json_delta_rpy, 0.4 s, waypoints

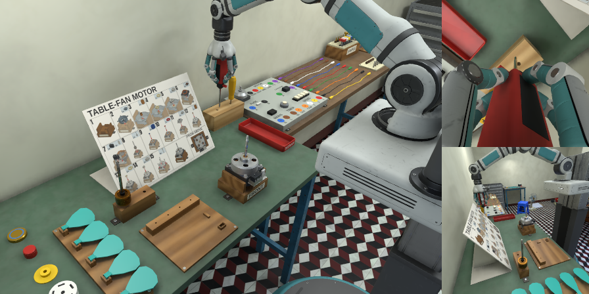R 748 -109 227, -1 0 -100, 99 -15 -1, 40, tips 0 -27 147, 25 -8 146, 15 22 146, -18 25 146, -27 -8 146. Base. Camera -83 823 761, 54 -62 -57, -73 -68 4

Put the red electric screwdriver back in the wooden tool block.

{"arm": {"position": {"x": 24.4, "y": -15.3, "z": -2.9}, "rotation": {"roll": -0.1, "pitch": -0.4, "yaw": -2.0}, "grip": 0.16, "thumb": {"thumb_x": 0.0, "thumb_y": 31.1, "thumb_z": -19.9}, "index": {"index_x": -38.2, "index_y": 13.6, "index_z": -30.0}, "middle": {"middle_x": -22.0, "middle_y": -34.0, "middle_z": -29.0}, "ring": {"ring_x": 20.5, "ring_y": -34.6, "ring_z": -27.0}, "little": {"little_x": 39.9, "little_y": 6.4, "little_z": -28.0}}, "base": {"forward": -0.1, "left": 0.0, "turn_left": 0.0}}
